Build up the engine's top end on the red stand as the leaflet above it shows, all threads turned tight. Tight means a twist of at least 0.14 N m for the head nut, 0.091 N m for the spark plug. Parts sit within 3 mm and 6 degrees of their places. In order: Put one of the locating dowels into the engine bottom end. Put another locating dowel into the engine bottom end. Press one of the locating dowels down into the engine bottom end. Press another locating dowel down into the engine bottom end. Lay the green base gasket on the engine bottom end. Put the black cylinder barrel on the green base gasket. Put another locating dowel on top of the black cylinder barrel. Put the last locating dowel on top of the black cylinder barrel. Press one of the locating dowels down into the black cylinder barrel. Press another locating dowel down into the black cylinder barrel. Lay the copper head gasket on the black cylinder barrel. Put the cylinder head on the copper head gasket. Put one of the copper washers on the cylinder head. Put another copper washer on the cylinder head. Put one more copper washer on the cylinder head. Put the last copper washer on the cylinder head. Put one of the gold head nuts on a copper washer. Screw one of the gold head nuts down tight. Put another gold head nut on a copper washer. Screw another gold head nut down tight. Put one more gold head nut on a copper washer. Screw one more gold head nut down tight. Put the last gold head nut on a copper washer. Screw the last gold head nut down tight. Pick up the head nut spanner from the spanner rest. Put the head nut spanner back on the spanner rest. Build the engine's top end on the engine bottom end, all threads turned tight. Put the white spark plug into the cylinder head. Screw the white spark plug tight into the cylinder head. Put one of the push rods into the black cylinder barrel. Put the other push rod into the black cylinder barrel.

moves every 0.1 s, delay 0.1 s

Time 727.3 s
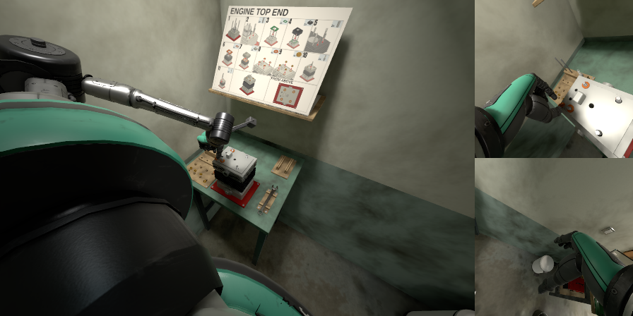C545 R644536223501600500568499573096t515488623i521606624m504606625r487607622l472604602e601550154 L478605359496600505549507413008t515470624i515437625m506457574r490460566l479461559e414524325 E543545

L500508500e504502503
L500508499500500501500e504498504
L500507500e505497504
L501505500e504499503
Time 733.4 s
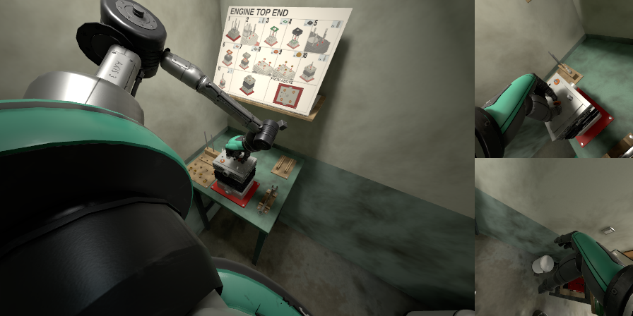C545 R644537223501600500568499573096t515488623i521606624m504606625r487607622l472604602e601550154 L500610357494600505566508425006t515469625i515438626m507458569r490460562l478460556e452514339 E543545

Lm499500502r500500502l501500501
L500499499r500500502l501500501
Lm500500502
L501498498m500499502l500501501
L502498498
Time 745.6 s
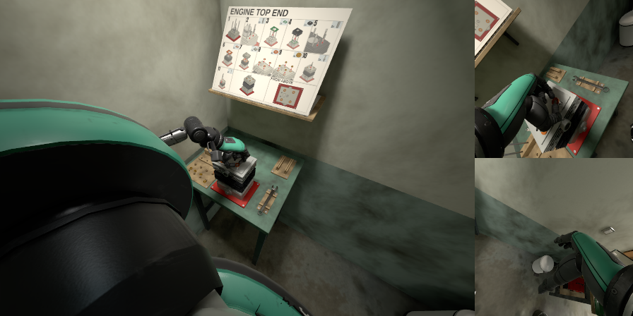C545 R644537223501600500568499573096t515488623i521606624m504606625r487607622l472604602e601550154 L498611349506600502410506456005t518468607i518440608m506456567r490459560l479459554e401567296 E543545

hold
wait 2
L500501500500500499500
L500502500
L500503500
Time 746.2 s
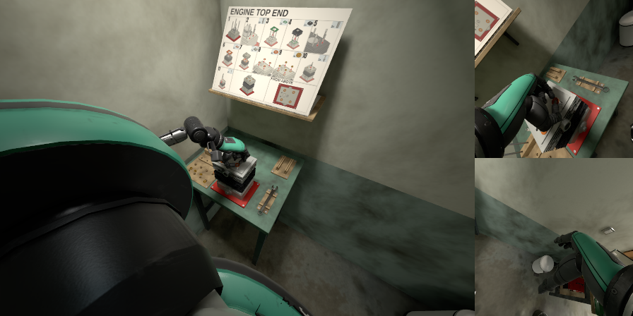C545 R644537223501600500568499573096t515488623i521606624m504606625r487607622l472604602e601550154 L498611349506600502410506456005t518468607i518440608m506456567r490459560l479459554e401567296 E543545

L500503500499500500500
L500504500
hold
L500502500
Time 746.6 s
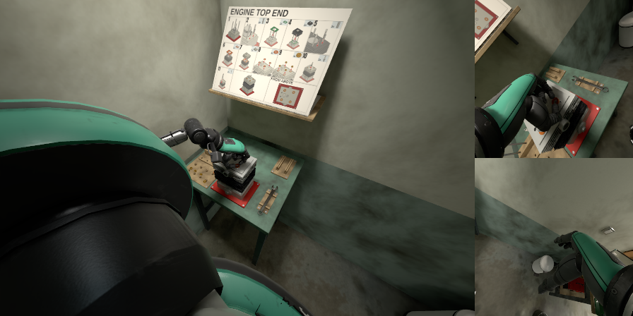C545 R644537223501600500568499573096t515488623i521606624m504606625r487607622l472604602e601550154 L498612349507600501411506456005t518468607i518440608m506456567r490459560l479459554e401568296 E543545

hold
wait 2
L500500500
L500502500
L500504500e499498501
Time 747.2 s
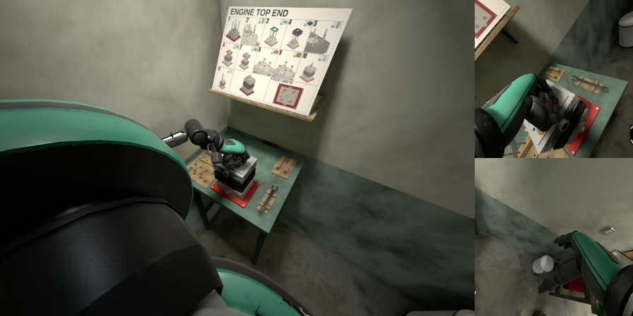C545 R644537223501600500568499573096t515488623i521606624m504606625r487607622l472604602e601550154 L498613349507600501411506456005t518468607i518440608m506456567r490459560l479459554e401568296 E543545

L500505500e499498501
L500505500e499499500
L500503500t499499499i501503498m500500501r500500501l500500501
Lt499500500i500501500r500500501l500500501
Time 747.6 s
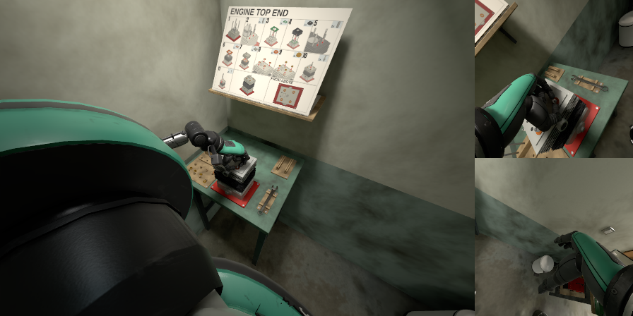C545 R644537223501600500568499573096t515488623i521606624m504606625r487607622l472604602e601550154 L498615349507600501410506456005t518468607i518440608m506456567r490459560l479459554e401567296 E543545

L500500500t500501500i500499500m500500499r500500499l500500499
Li500498500m500500499r500500499l500500499
Lt501502500i500497500
Lt500506500i499493500m500500504r500500502l500500502
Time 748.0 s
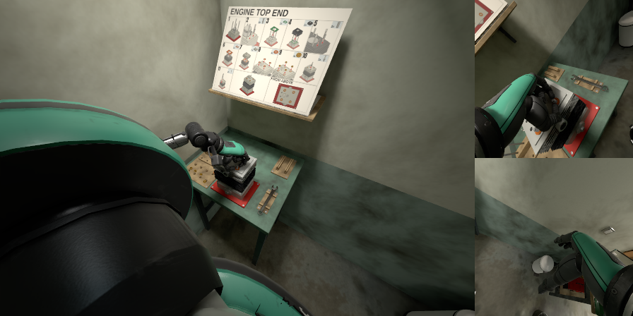C545 R644537223501600500568499573096t515488623i521606624m504606625r487607622l472604602e601550154 L498615349507600501410506456006t518469607i518440608m506456567r490459559l478459554e401567296 E543545

Lt499504500m500500506r500500503l500500503
Li499496499r500500504
Lm500500503
L500498500m500500502r500500502l500500502
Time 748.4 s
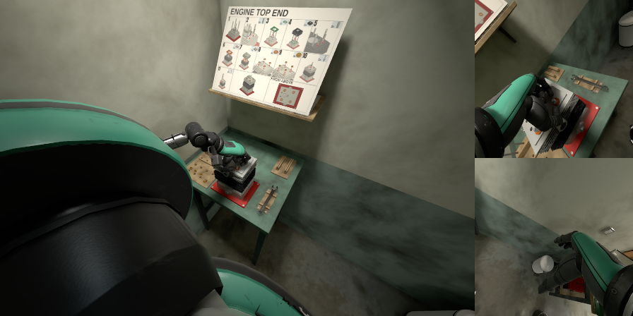C545 R644537223501600500568499573096t515488623i521606624m504606625r487607622l472604602e601550154 L498615349507600501410506456014t517474607i517433608m506457572r490459562l478459556e401567296 E543545

L500496500r500500502
L500492500
L500489499r500501501l501501501
L500485500r500501501
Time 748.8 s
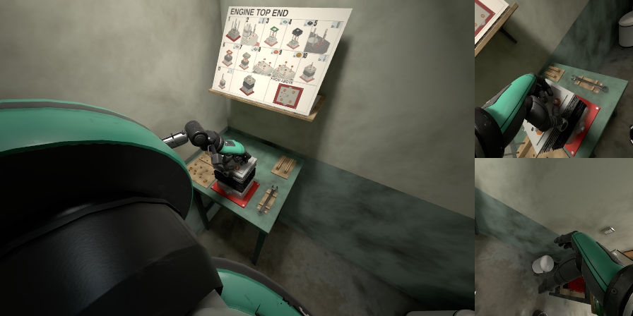C545 R644537223501600500568499573096t515488623i521606624m504606625r487607622l472604602e601550154 L498614349507600501411506456014t517474607i517432608m506457574r490459565l478460558e401567296 E543545

L500483500
L500485500l500501501
L500490500
L500495500
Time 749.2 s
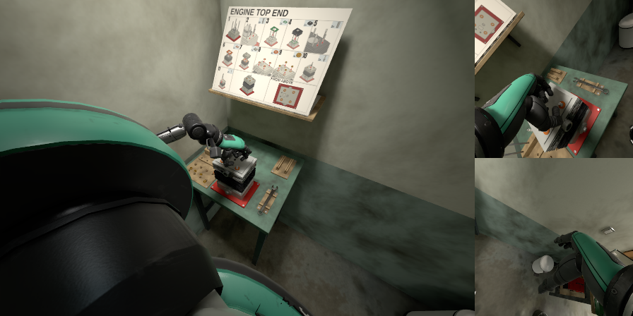C545 R644537223501600500568499573096t515488623i521606624m504606625r487607622l472604602e601550154 L498608349507600501411506456014t517474607i517432608m506457574r490460566l479461559e400567296 E543545

L500498500
hold
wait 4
Lt504498501i500497502m500500501
Lt525485502i499479509m499501515r500501505l501500501
